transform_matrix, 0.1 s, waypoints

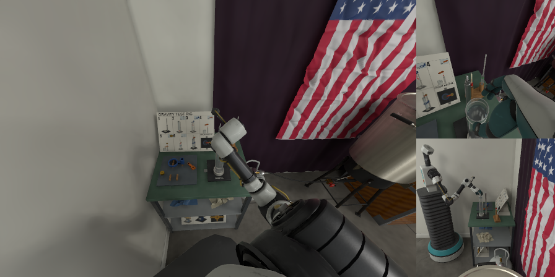R 459 -408 332, 48 12 -87, 24 -97 1, 53, tips 15 13 124, 24 81 126, 7 81 126, -10 40 66, -21 39 59. Base. Head -33 42. Camera 61 -51 799, 62 -41 -67, -55 -84 0
matrix: 0.843 0.244 0.479 0.459 0.215 -0.970 0.116 -0.408 0.493 0.005 -0.870 0.332; gripper: 0.053; thumb: 0.015 0.013 0.124; index: 0.024 0.081 0.126; middle: 0.007 0.081 0.126; ring: -0.010 0.040 0.066; little: -0.021 0.039 0.059
base: 0.000 0.000 0.000
head: -0.582 0.733

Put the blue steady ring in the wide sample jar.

matrix: 0.845 0.245 0.476 0.461 0.216 -0.969 0.117 -0.393 0.490 0.004 -0.872 0.347; gripper: 0.046; thumb: 0.015 0.016 0.124; index: 0.024 0.077 0.126; middle: 0.007 0.077 0.126; ring: -0.010 0.040 0.067; little: -0.021 0.039 0.060
base: 0.000 -0.001 0.000
head: -0.572 0.732
